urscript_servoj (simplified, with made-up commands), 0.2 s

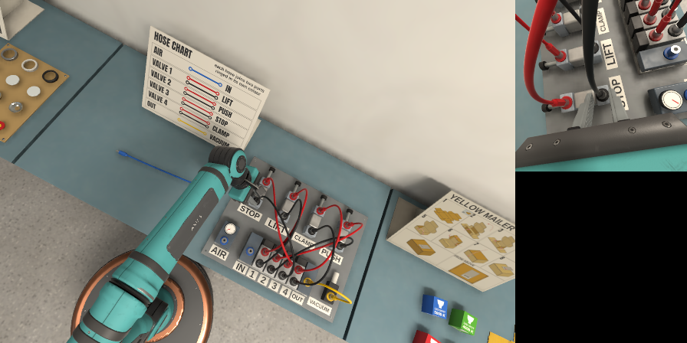R joints -13 -6 112 -34 75 -84, 604 2 87, 15 -52 -84, -96 -28 0, 27. Base. Camera 369 -26 961, 33 9 -94, 68 -72 17
servoj([-0.2275, -0.1073, 1.9589, -0.5933, 1.3034, -1.4643])
rq_move(191)
set_base([0.000, 0.000, 0.0000])

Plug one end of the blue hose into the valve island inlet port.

servoj([-0.2710, -0.1180, 1.9125, -0.5841, 1.3744, -1.4608])
set_base([0.000, 0.000, -0.0001])
